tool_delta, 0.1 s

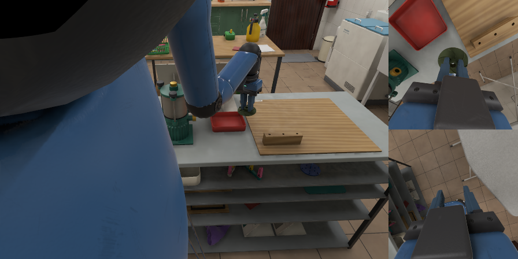R 327 368 -2, 44 90 -6, -14 0 -99, 49. L 213 504 837, 9 100 3, 77 -5 -64, 21. Base. Camera 682, -1 59 80, 100 1 0

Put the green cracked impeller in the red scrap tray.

R500500500 L521457516503498487479 B500500500
